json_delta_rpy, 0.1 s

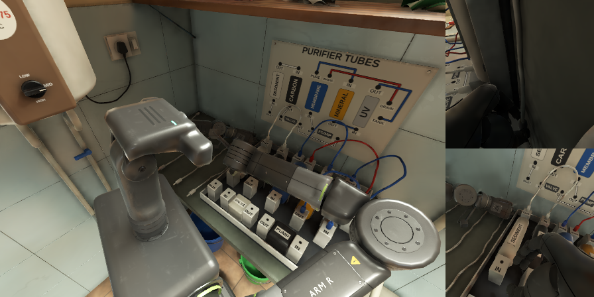R 349 130 1058, -9 34 -94, 97 26 0, 30, tips 15 24 125, 24 69 125, 6 70 125, -10 40 66, -21 39 60. L 627 337 911, 82 14 -55, -18 98 0, 1, tips 15 -36 124, 15 -60 126, 6 -44 71, -10 -40 63, -21 -39 56. Base. Camera 28 -249 1569, 43 63 -65, 82 -57 0

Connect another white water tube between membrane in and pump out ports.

{"right": {"grip": 0.31}, "left": {"position": {"x": -0.4, "y": 0.1, "z": 4.9}, "grip": 0.00, "little": {"little_x": -0.2, "little_y": 0.1, "little_z": -1.0}}}
